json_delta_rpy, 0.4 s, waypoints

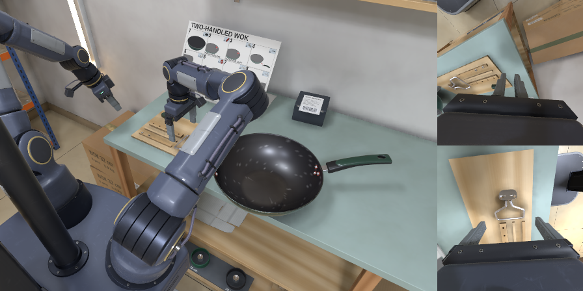R 491 40 80, 0 0 -100, -100 2 1, 110. L 455 308 103, 33 -20 -92, 52 86 0, 18. Base. Camera -159 -480 746, 64 37 -67, 50 -86 0

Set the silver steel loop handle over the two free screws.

{"right": {"position": {"x": 0.2, "y": 2.0, "z": -56.9}, "rotation": {"roll": -0.2, "pitch": -0.2, "yaw": 0.3}}, "left": {"position": {"x": 0.5, "y": -0.7, "z": 0.2}, "rotation": {"roll": -0.1, "pitch": 0.1, "yaw": -0.5}}, "base": {"forward": 0.0, "left": 0.1, "turn_left": 0.0}}
